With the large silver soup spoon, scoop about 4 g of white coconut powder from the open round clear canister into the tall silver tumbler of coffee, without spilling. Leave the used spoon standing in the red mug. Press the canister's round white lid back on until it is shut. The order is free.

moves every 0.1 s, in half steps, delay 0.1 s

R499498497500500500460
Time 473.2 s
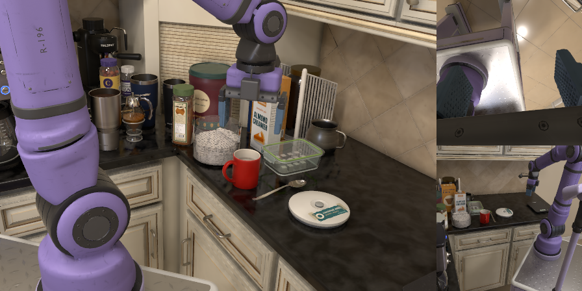C525 R519579442500600500596500473094e438484394

R501510504502502501460
R505530517503508499464
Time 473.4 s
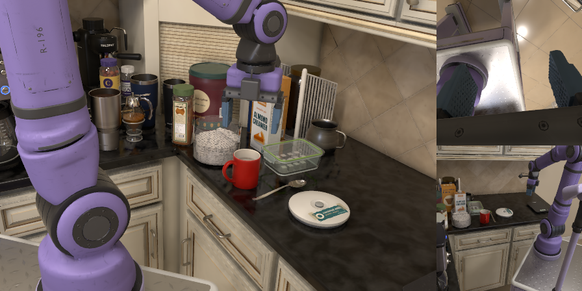C525 R519579442500600500596500473071e438484394

R514554537505514498500
R523570559508520496500
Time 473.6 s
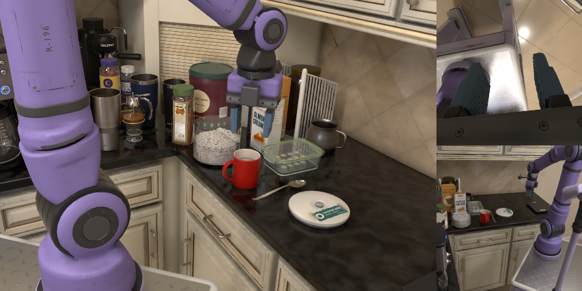C525 R520583445500600501595500469046e440484396

R530578577510524495500
R535578587510524495500
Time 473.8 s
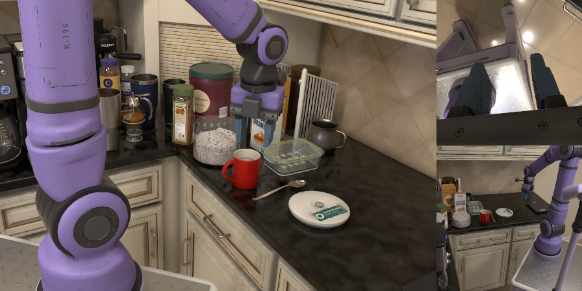C525 R523592452502600504592500461046e448483401

R537574592510524495500
R536574594511526493500
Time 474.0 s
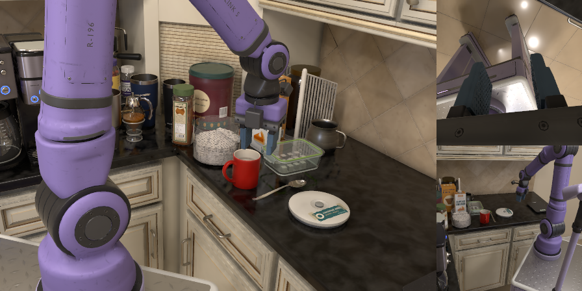C525 R527600462504600508588500453046e458484408

R536572594511526493500
R537572592509526493500
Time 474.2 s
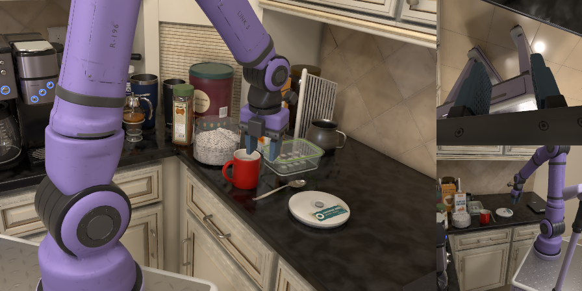C525 R531608473507599511583500444046e467486416

R540574591510526491500
R538576590510524491500
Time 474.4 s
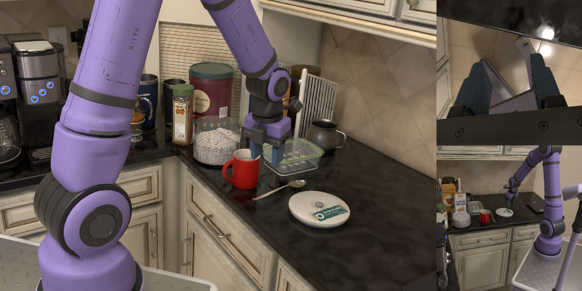C525 R535617483510599513577500437046e476490426

R537578588510524491500
R536580583508526490500
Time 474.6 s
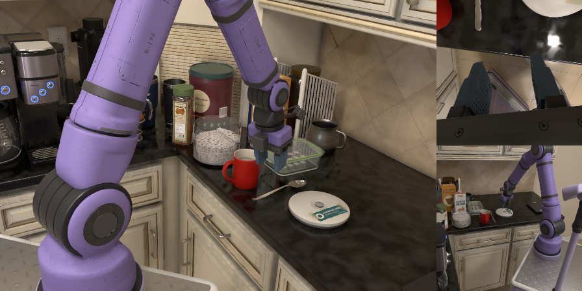C525 R539625492514598515571500430046e483494436

R532584575507524492500
R529586566506518494500
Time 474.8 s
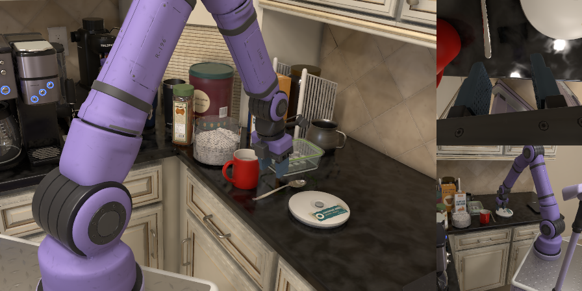C525 R543635501519597515564500423046e488501448

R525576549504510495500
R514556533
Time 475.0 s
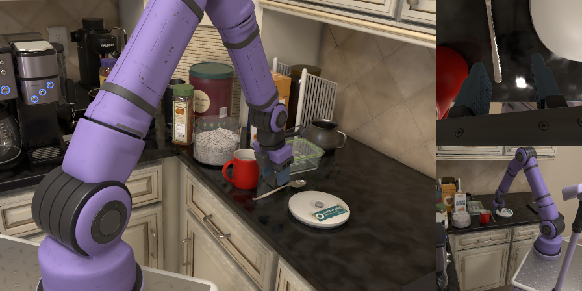C525 R546645508521596516559500420046e492508458

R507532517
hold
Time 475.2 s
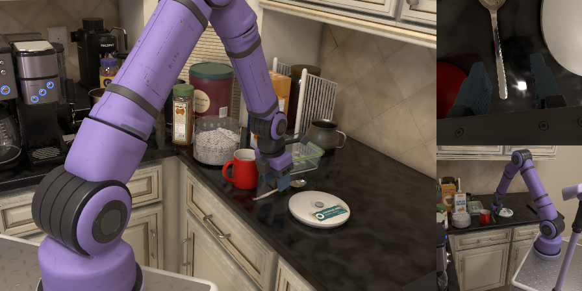C525 R548650511522596516559500419046e494513464

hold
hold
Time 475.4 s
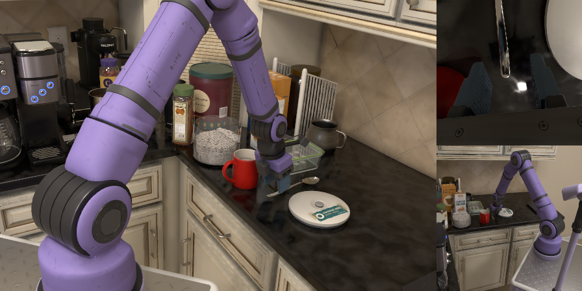C525 R548651512522596516559500419046e495515466

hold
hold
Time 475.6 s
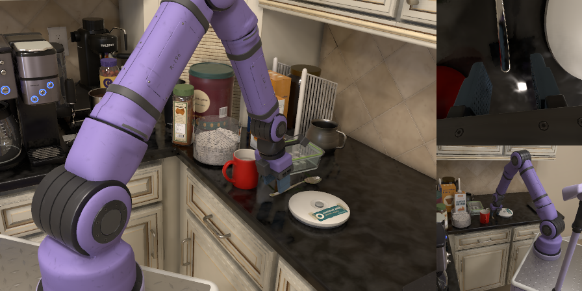C525 R548651512522596516559500419046e495515465

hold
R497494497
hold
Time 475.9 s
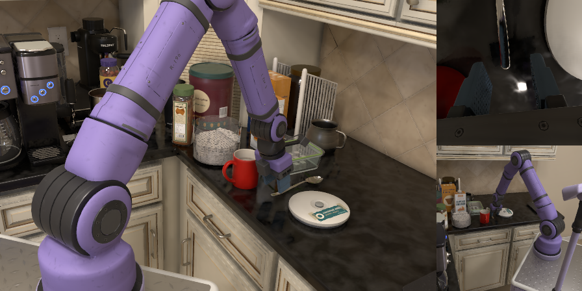C525 R548651512522596516559500419046e495515465

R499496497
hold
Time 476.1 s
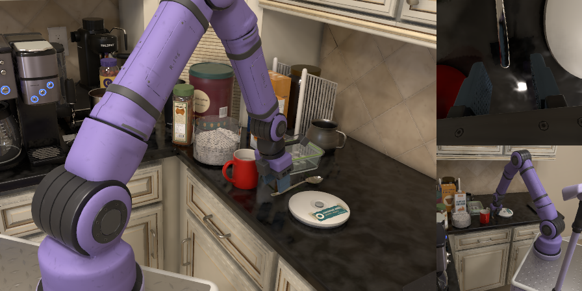C525 R548650511522596516559500419046e495514465

hold
R519502513500506500490
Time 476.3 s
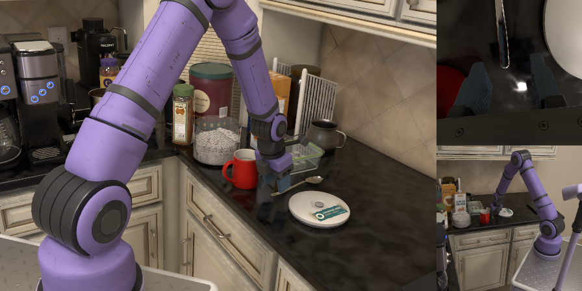C525 R548650511522596516559500419046e495514465

R539506527500512500500
R552510538500516500500
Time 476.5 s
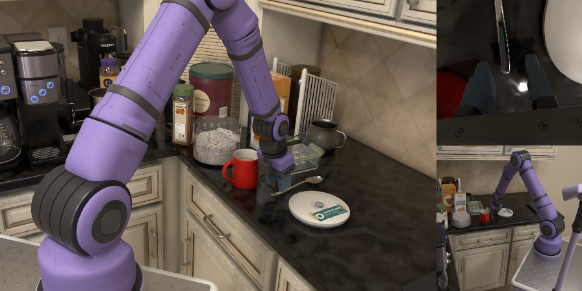C525 R551651513523596516557500418036e496515466

R552512538500514500500
R534518525501510498500
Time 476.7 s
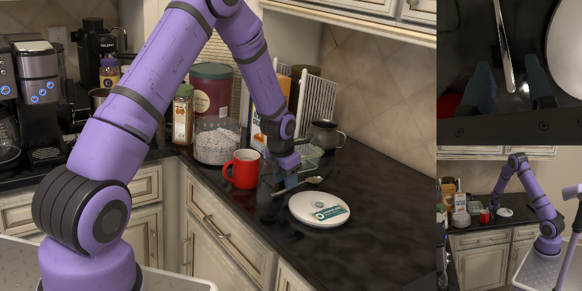C525 R557652518523596514552500414036e497519470

R514522509
R502516501
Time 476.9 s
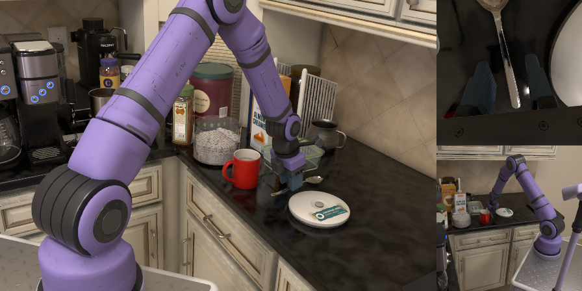C525 R560655520524596513549500413036e499523473

R501504498500500500500
R498498499
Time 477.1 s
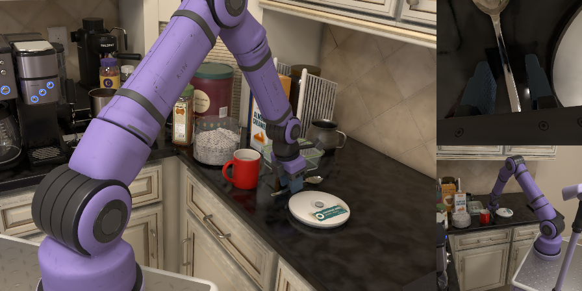C525 R560657520524596513549500413036e500525474

hold
hold
hold
